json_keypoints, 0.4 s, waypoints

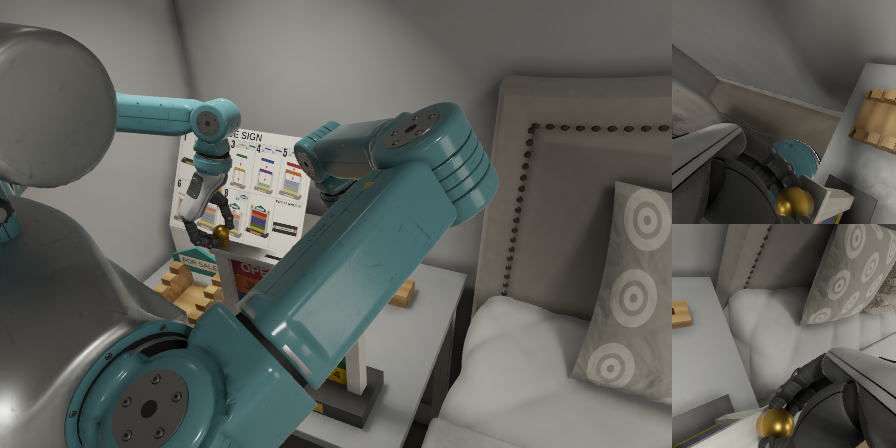R 477 -49 1078, -22 26 -94, 62 -71 -34, 23, tips 15 27 124, 24 64 125, 6 66 125. L 409 215 1078, 34 -5 -94, 93 -15 34, 23, tips 15 -23 124, 24 -61 125, 6 -62 125. Base. Camera -51 -478 1613, 63 55 -55, 63 -78 -6
{"right": {"points": [503.2, -80.4, 1190.2, 463.2, -33.5, 1084.9, 489.9, -64.2, 1070.1], "thumb": [14.7, 26.7, 124.0], "index": [23.5, 64.0, 125.0], "middle": [6.5, 65.8, 125.1]}, "left": {"points": [368.3, 221.7, 1190.6, 428.7, 212.1, 1085.1, 388.5, 218.4, 1070.4], "thumb": [15.1, -23.5, 124.2], "index": [24.0, -61.2, 124.8], "middle": [6.2, -62.2, 125.0]}, "base": [0.0, 0.0, 0.000]}

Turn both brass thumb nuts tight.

{"right": {"points": [473.8, -90.2, 1190.2, 476.3, -35.8, 1082.4, 475.3, -62.3, 1072.7], "thumb": [14.7, 30.9, 123.1], "index": [23.6, 61.8, 124.9], "middle": [6.4, 62.8, 124.2]}, "left": {"points": [384.3, 247.0, 1190.7, 418.3, 204.7, 1082.7, 401.4, 226.1, 1072.9], "thumb": [15.0, -27.6, 123.1], "index": [24.1, -60.3, 123.7], "middle": [6.2, -60.4, 123.9]}, "base": [0.0, 0.1, 0.000]}
